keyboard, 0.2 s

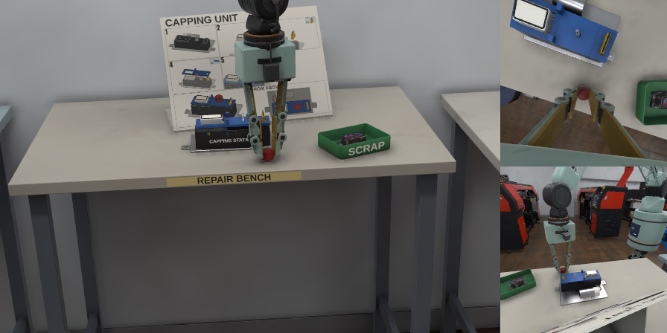R 14 665 1779, 0 100 0, 97 0 25, 28. Camera 702, -1 37 93, 100 4 0

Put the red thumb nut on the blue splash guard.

> a2 r18 w4 q5 x28
